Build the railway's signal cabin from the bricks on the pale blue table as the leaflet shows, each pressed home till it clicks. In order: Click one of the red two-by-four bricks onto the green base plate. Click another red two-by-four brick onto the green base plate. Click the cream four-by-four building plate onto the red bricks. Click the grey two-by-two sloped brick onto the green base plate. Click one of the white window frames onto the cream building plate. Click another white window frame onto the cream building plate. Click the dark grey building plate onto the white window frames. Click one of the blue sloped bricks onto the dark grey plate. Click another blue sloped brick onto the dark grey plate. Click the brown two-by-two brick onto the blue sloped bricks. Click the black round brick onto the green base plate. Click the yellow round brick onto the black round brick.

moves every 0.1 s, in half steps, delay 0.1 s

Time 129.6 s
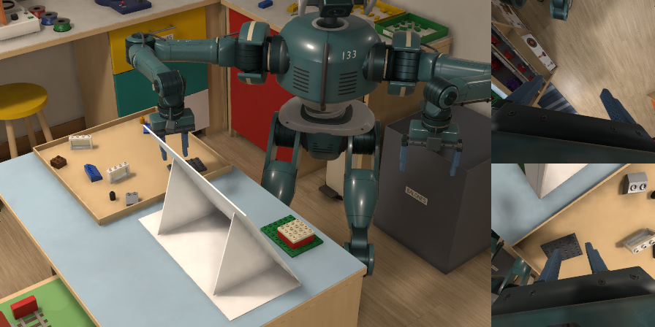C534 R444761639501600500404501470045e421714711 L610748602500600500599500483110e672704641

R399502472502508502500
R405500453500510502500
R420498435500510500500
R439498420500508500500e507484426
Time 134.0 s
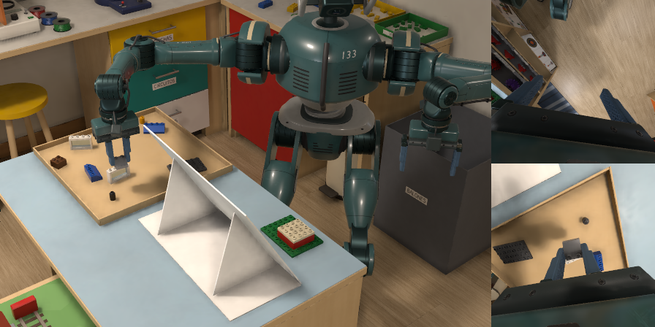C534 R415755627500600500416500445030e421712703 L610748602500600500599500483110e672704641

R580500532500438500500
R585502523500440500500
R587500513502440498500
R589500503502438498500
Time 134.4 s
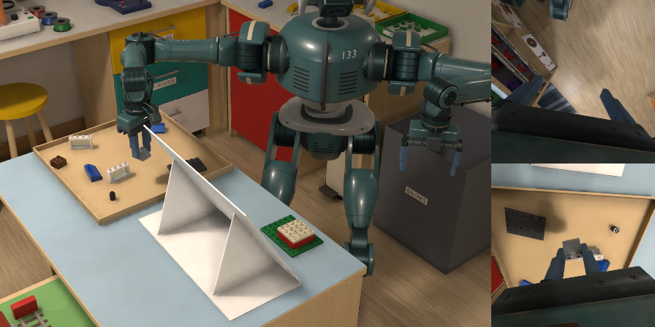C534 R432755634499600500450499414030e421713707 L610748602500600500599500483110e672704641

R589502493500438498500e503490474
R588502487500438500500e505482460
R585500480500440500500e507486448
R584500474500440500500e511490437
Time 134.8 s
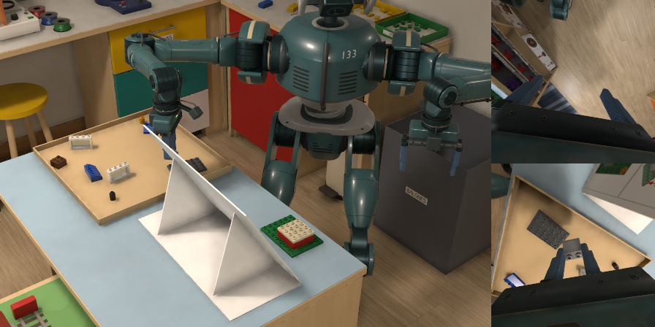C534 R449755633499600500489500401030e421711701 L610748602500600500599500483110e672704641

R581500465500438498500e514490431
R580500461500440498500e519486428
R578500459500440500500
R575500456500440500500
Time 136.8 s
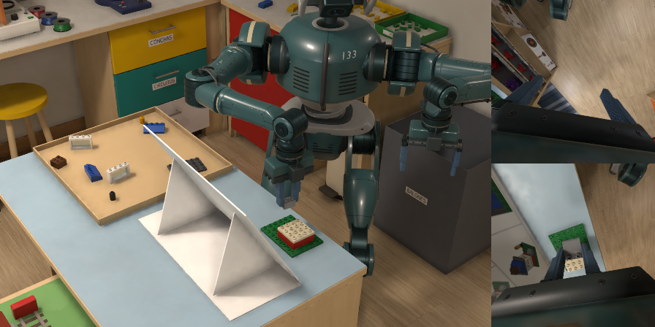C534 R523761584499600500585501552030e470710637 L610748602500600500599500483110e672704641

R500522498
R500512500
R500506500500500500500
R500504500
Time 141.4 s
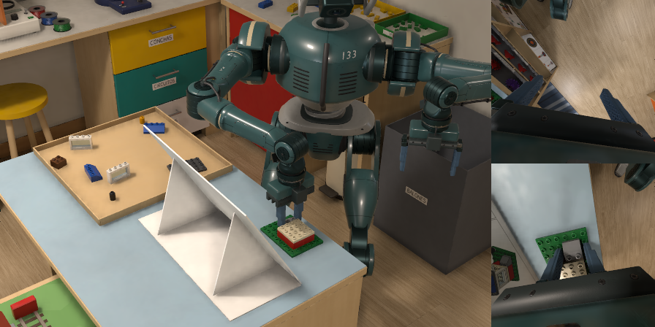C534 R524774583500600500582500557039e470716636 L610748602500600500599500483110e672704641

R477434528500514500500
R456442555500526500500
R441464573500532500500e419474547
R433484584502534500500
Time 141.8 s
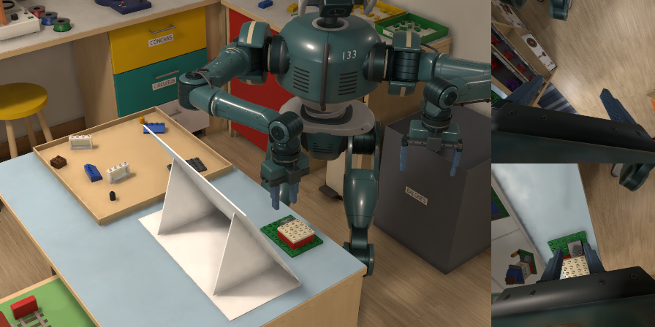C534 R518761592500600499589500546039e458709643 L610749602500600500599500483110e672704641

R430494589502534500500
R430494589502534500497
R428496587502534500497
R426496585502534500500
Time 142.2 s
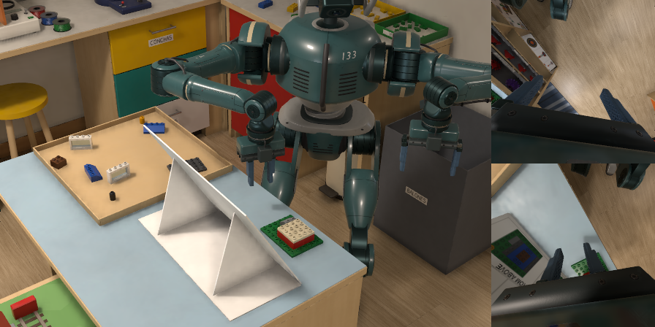C534 R502759611500600499598500522036e440708658 L610748602500600500599500483110e672704641

R421496580502532500500
R414496572502532500497
R408496563502534500500
R401496554502534500500e457504606
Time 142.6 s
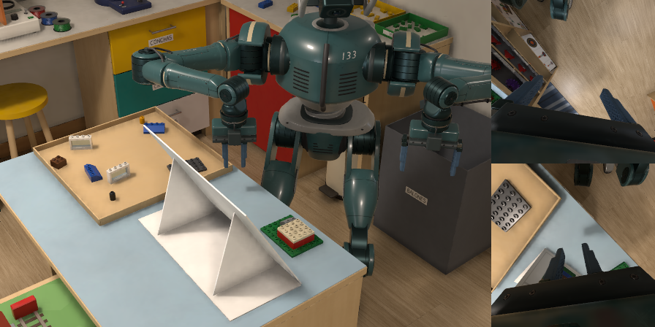C534 R485758627500600499600500498033e427710679 L610748602500600500599500483110e672704641

R395498545502534500500
R395498534500534500496
R391500521500534500500
R390500513502532500500
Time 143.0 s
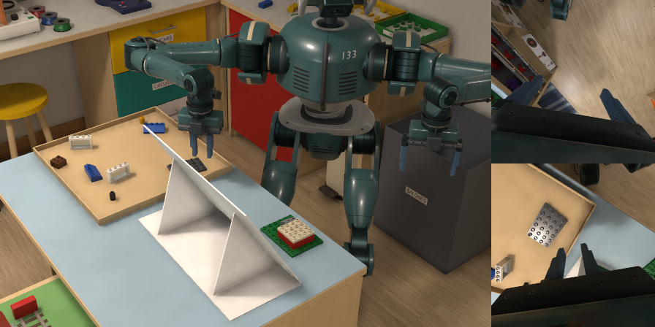C534 R462757636500600499596499472029e421712701 L610748602500600500599500483110e672704641

R389500505502532500500
R389500499500534502500
R389500495500534502500
R390500493500532500500
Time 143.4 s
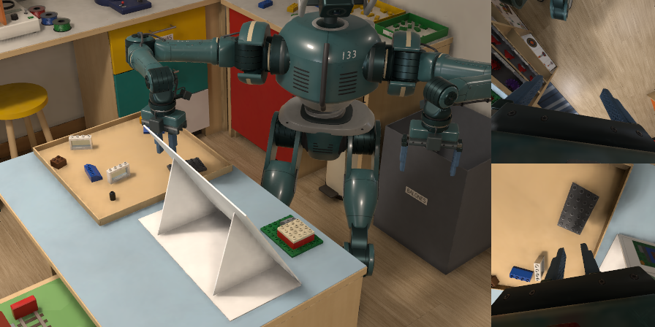C534 R441757637501600500588499452029e421714708 L610748602500600500599500483110e672704641

R392500493500532500500
R401504495500530502500
R424514495500524502500
R448522495500518502500
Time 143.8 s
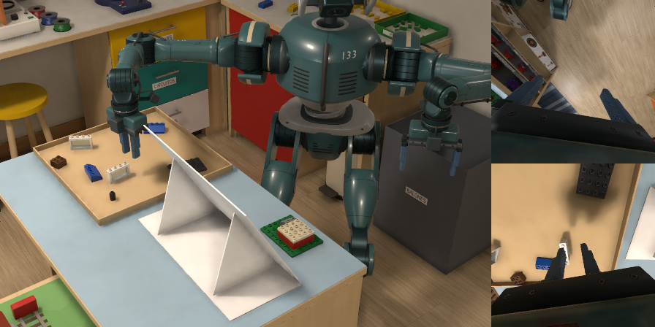C534 R416758636501600500572499431029e421715710 L610748602500600500599500483110e672704641

R472522495502510502500
R490514496500504502500
R498508498
R500506500
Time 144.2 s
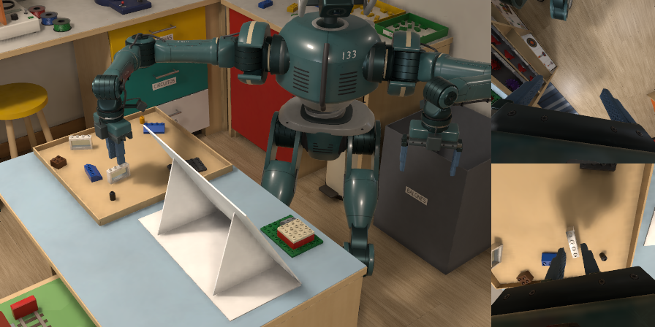C534 R411762635500600500567500426029e421715709 L610748601500600500599500483110e672704641

R500504500
hold
hold
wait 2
R500522500
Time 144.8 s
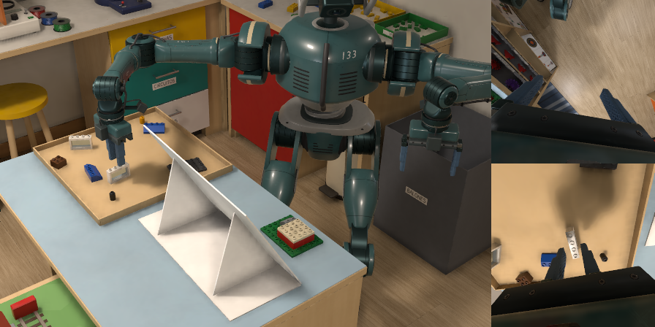C534 R410762635500600500567500426029e421715709 L610748602500600500599500483110e672704641

R498540500
R498542500
R500530500
R500516500
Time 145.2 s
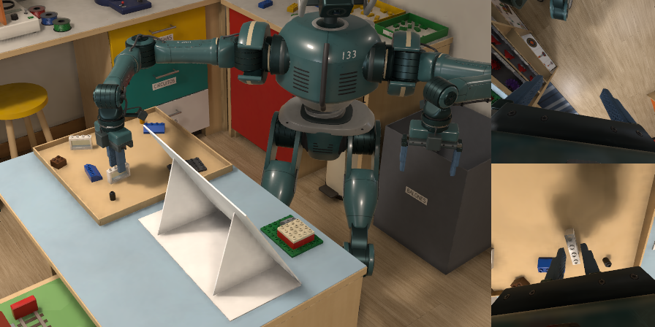C534 R410770635500600500567500426029e421716709 L610748602500600500599500483110e672704641

hold
hold
R500500500500500500470
hold
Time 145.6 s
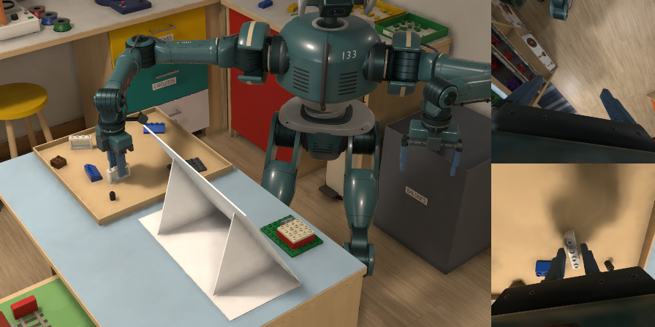C534 R410771635500600500567500426029e421716709 L610748602500600500599500483110e672704641

hold
hold
hold
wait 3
R502472500
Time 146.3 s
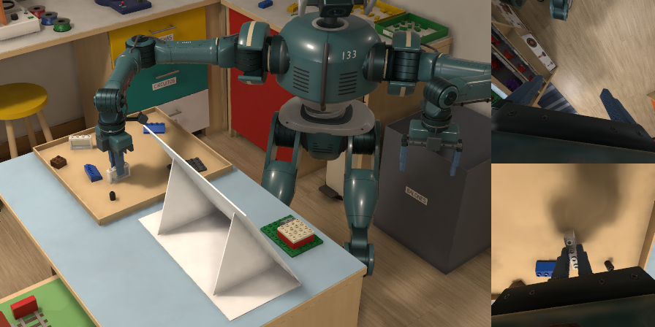C534 R410771635500600500567500426014e421716709 L610748602500600500599500483110e672704641

R508444501500502500500
R533434506500514498500
R563438509500526498500
R589458514502530500500
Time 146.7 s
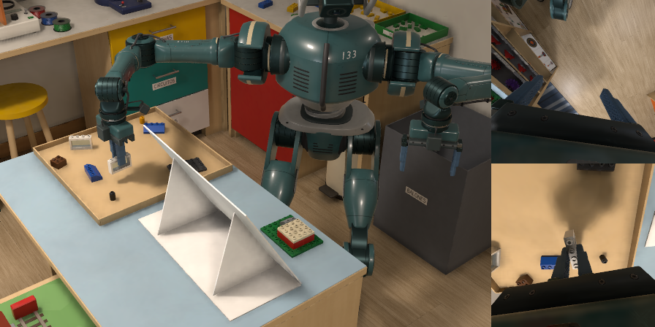C534 R415760636500600500562499421014e421715710 L610748602500600500599500483110e672704641

R605480516502532500500
R611492517500534500500
R611494517500534498500e501492492
R611494515500534498500e501488482
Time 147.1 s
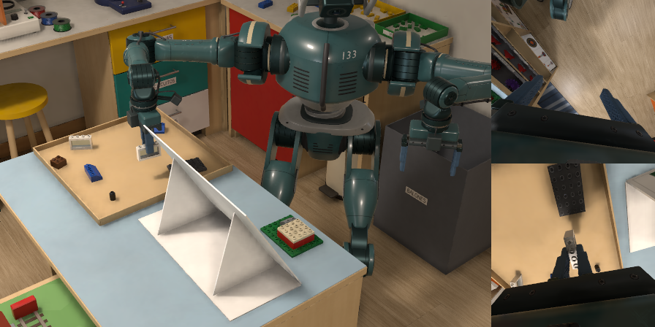C534 R438755639499600500541500409014e421714711 L610748602500600500599500483110e672704641

R611494513500534498500e501488470 Le500496502
R614494510500534498500e502490456
R613492502500534498500e505486438
R612494489500534498500e510478421
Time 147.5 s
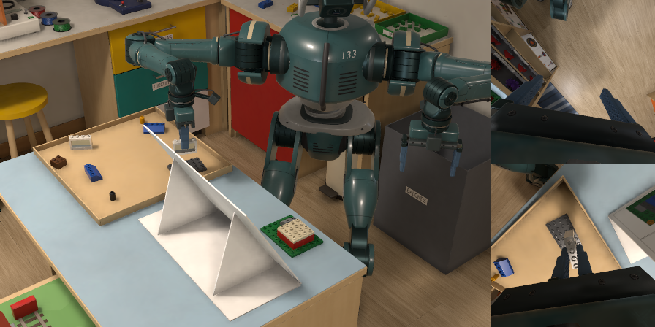C534 R462753641499600500517500401014e421711701 L610749602500600500599500483110e672703641

R609494479500534498500
R605496466500534498500
R602496451500534498500
R592496437500534498500
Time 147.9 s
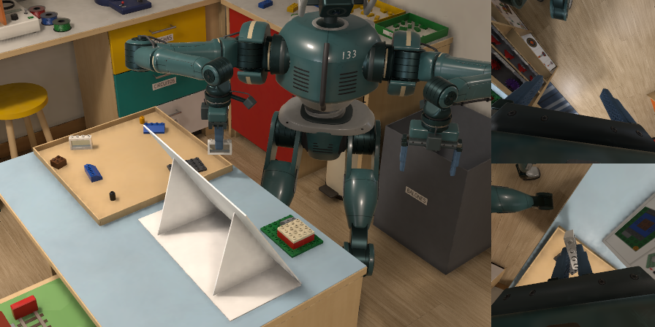C534 R485752636500600500491500400014e428706678 L610748602500600500599500483110e672703641

R582496425500534500500e558478399
R572498413498534500500e562478411
R563498405498534500500
R552498399498534498500
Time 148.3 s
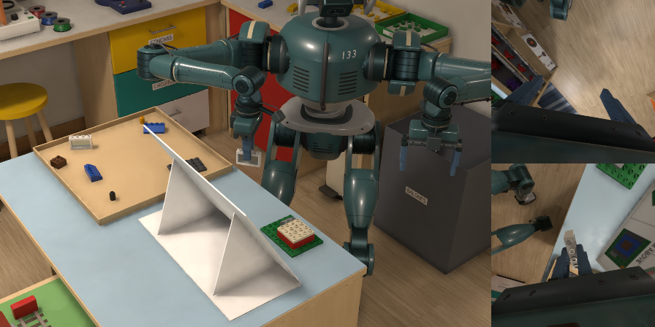C534 R501752621500600501469501405014e438703662 L610749602500600500599500483110e672703641

R545500396498534498500
R539500393498534500500
R537500393498534500500
R536500397498534500500
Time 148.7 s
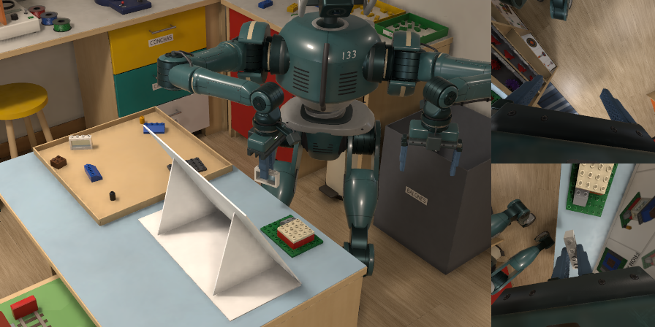C534 R512751597500600501444501417014e458702644 L610748602500600500599500483110e672703641

R534502400498532500500
R530504408498528500500
R524508419498524502500
R517522438498522502500
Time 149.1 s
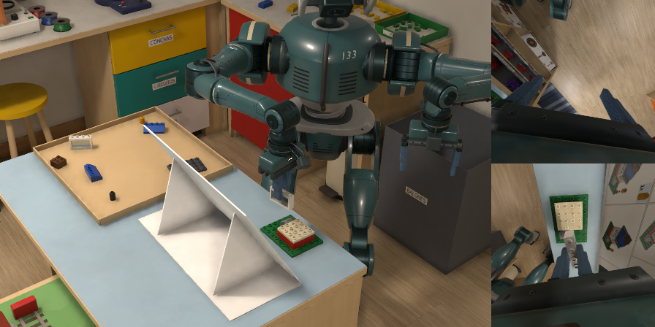C534 R520752576501600501427501432014e477703635 L610748601500600500599500483110e672703641

R512534457498518500500
R504538474498514500500
R500534488500510500500
R499524496
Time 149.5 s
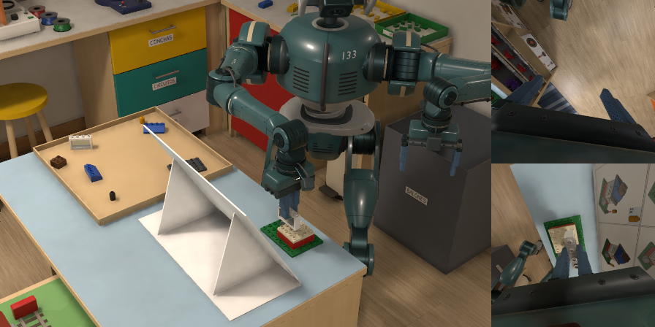C534 R523759568501600500419501442014e484707633 L610749601500600500599500483110e672703641

R498514500
R498506500
R498504500
hold
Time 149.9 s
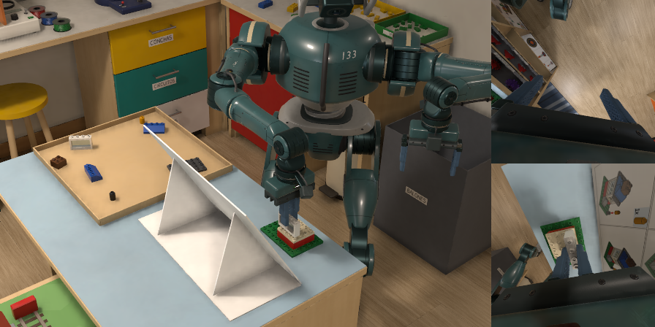C534 R522761568501600501418501443014e484708633 L610748602500600500599500483110e672703641

hold
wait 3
R500502500
R498504502500502502500
R498506502
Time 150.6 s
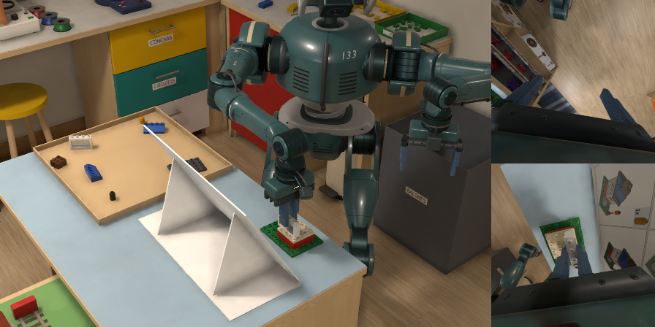C534 R522762568500600501418500443014e484708633 L610749602500600500599500483110e672703641

R500506500
hold
R500504500
R500504500
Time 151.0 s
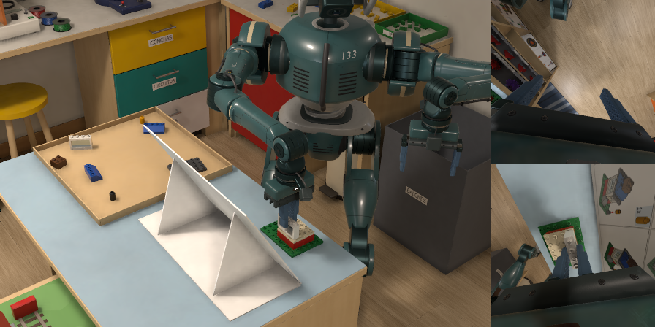C534 R522763568500600500418500443014e484709633 L610748602500600500599500483110e672703641

R500506500
R500508500
R500514500
R500520500
R500524500
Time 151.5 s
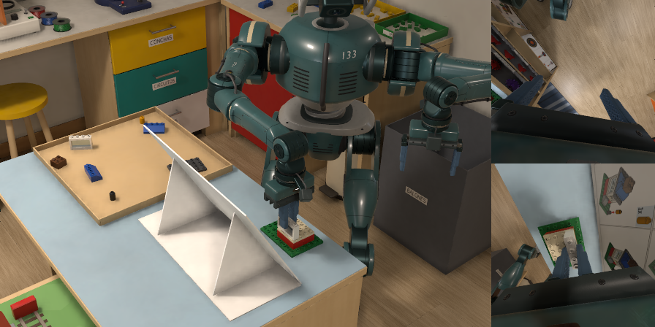C534 R522764568500600500418500443014e484709633 L610748602500600500599500483110e672703641

hold
hold
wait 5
R500510500
R500502500500500500510
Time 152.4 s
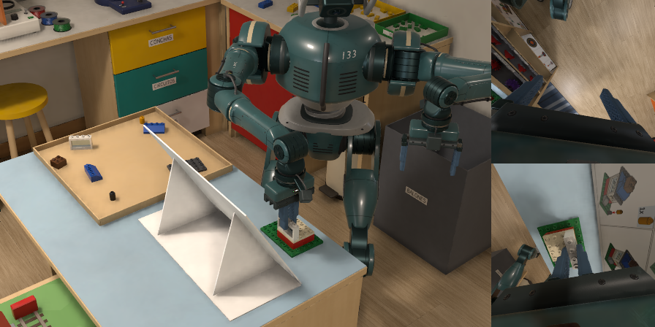C534 R522764568500600500418500443014e484710633 L610748602500600500599500483110e672703641

R500500500500500500509
hold
hold
hold
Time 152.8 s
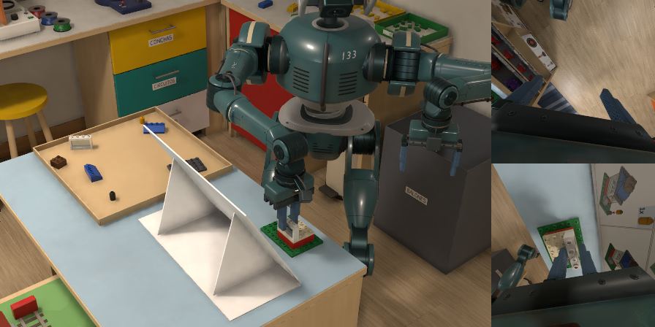C534 R522764568500600500418500443023e483709633 L610748602500600500599500483110e672704641

hold
R500476502
R495450507500498500500
R479440529500492500500
R462446554500486500500
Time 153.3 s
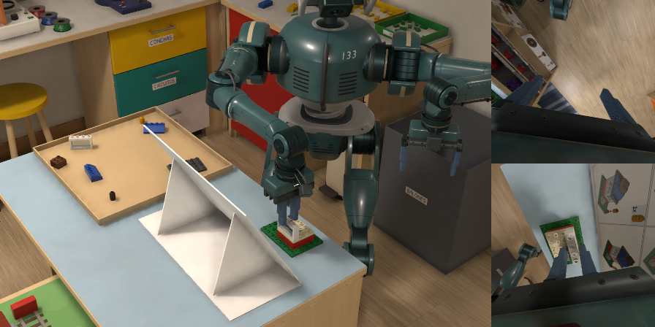C534 R521757570500600500418500442023e479705634 L610748601500600500599500483110e672703641

R448466574500484500500
R442488587500484500500
R439498591500484500500e399492555
R437500591502484500500e406494563
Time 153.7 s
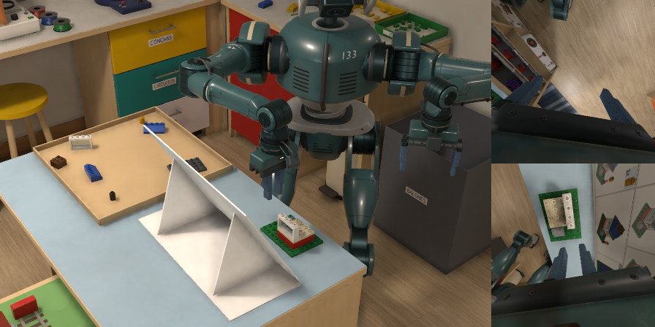C534 R512751584500600499425499434023e463702641 L610748602500600500599500483110e672703641

R437502591502482500500
R437502593502482500503
R437502591502484500500
R435502590502484500500
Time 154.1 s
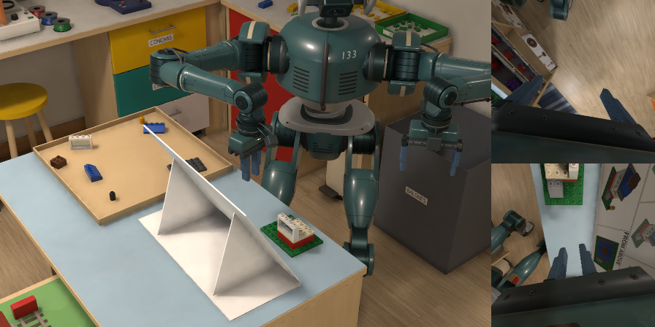C534 R497751606500600499435499424026e440702660 L610749601500600500599500483110e672703641

R432502588502482500500
R430502585502482500500
R427502583502482500500
R423504580502482500503
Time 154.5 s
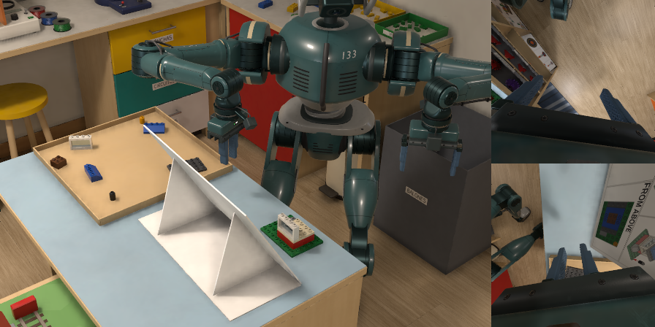C534 R484751622500600499444499417026e430705674 L610748602500600500599500483110e672703641

R420504575502484500500
R417504571502484500500
R413504566502482500500
R410506563502482500500
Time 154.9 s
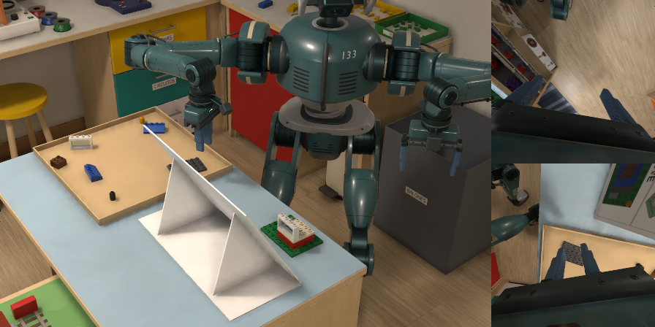C534 R465752640500600499456499410029e421711704 L610748602500600500599500483110e672703641

R406506559502484500500
R406504553502484500500
R402504548500482500500
R401506544500482502500e517520568
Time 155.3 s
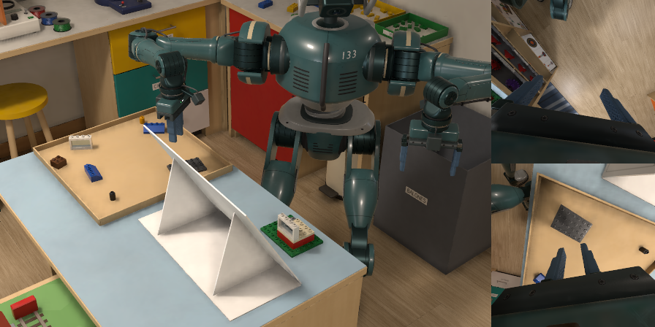C534 R447753651501600500467500406029e422715720 L610748602500600500599500483110e672703641

R400506539500484502500e515518553
R398506535502484500500e513518541
R397506533502482500500
R395506530500482502500
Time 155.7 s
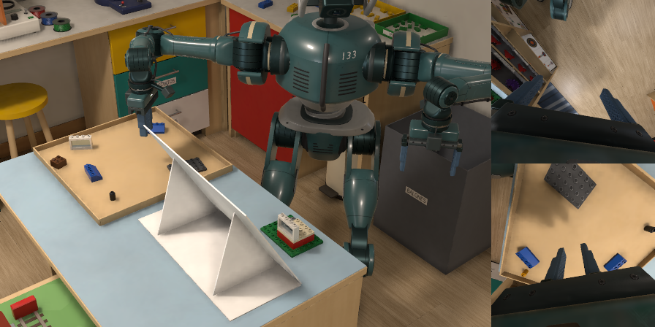C534 R422754661501600500481500402029e425720734 L610748601500600500599500483110e672703641

R396506528500482502500
R398506529500484502500
R396506528500484502500
R396508526500482502500
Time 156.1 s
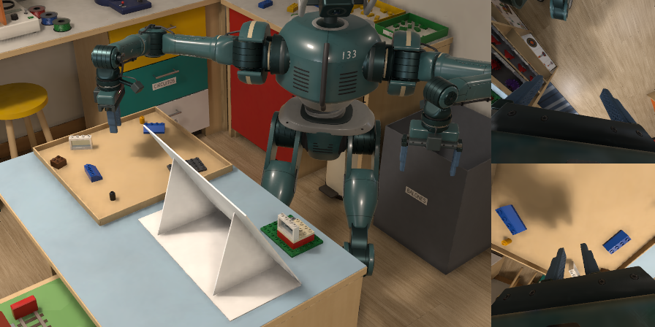C534 R402756667501600500492500400029e426719736 L610749602500600500599500483110e672703641

R404510524500484502500e494500479
R417512522500486502500
R439520514500488502500
R462526508502492502500
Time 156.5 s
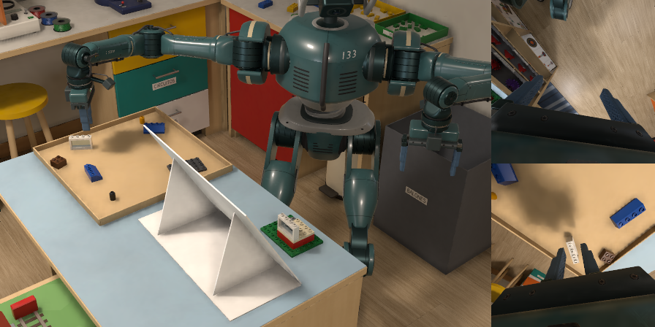C534 R380758674501600500505499400029e425718732 L610748602500600500599500483110e672703641

R482522501
R494514497500498502500
R498506498
hold
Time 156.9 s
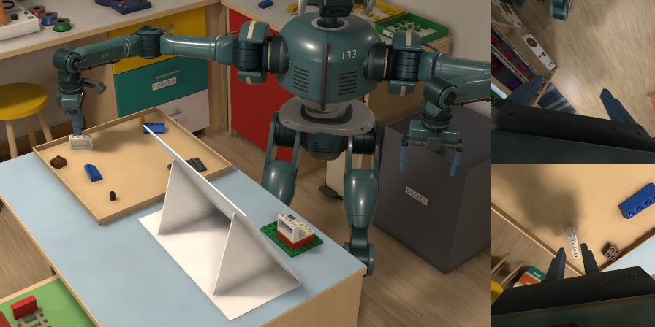C534 R377762674500600500508500400029e424718731 L610749602500600500599500483110e672703641

R500500500
hold
hold
R500522500
R498540500502500500500
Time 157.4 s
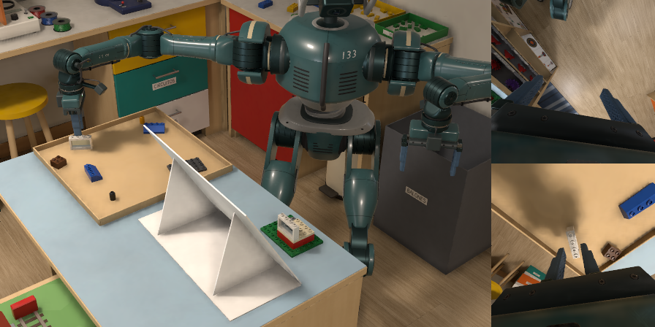C534 R377764674500600500508500400029e424718732 L610749602500600500599500483110e672703641

R498540500
R500530498
hold
R500504500
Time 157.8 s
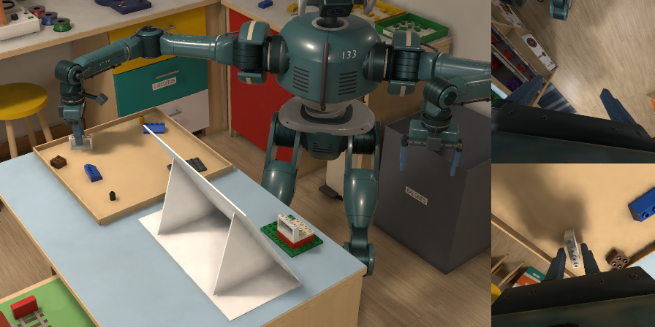C534 R377771674500600501508501400029e424718732 L610748602500600500599500483110e672703641

hold
R500500500500500500471
hold
hold
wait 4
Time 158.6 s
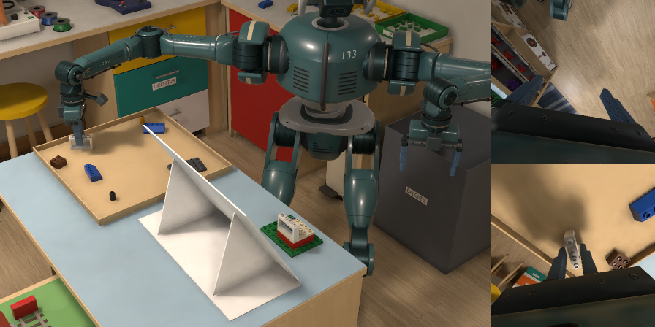C534 R376771674500600501508501400021e424718732 L610748602500600500599500483110e672703641

hold
hold
hold
R500474498
R507448497
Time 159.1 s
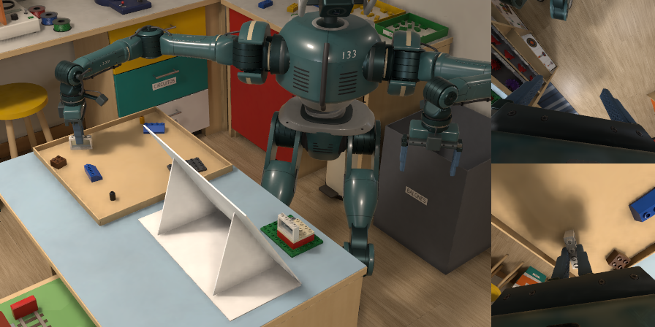C534 R377770674500600501508501400014e424718732 L610748602500600500599500483110e672703641

R531432487500506500500
R557434475500512500500
R581452467500516500500e502506502
R596474460500518498500e502508502
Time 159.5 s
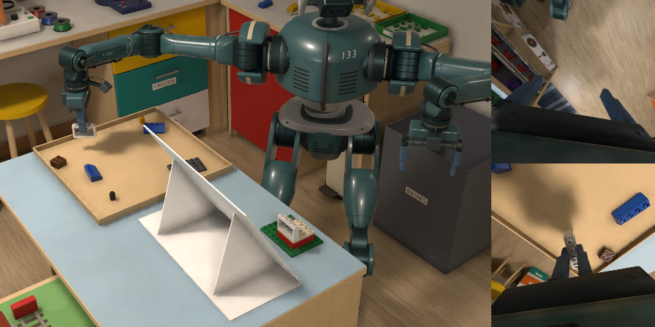C534 R383758671499600501503501400014e425718732 L610748602500600500599500483110e672703641

R603488457500518498500e500504500
R605490455500516498500
R605488457500516498500
R603488455500518498500
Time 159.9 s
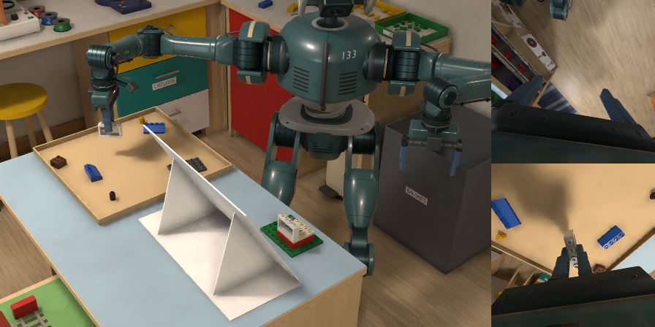C534 R404753662499600501490500400014e424718732 L610749602500600500599500483110e672703641

R603490455500518498500
R604490453500516498500
R602488451498516498500
R602490449498516498500
